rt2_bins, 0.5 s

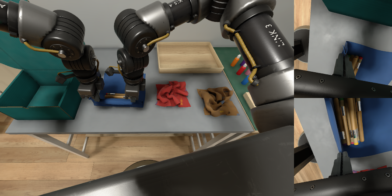R 426 -32 77, 2 9 -100, 97 -25 0, 2. L 467 119 78, 2 9 -100, 97 -25 0, 2. Base. Head -14 55. Camera 120 -18 513, 56 -14 -82, -24 -97 0

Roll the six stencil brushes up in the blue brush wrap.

0 144 123 132 128 128 128 247 144 124 132 128 128 128 245 128 128 128 128 128
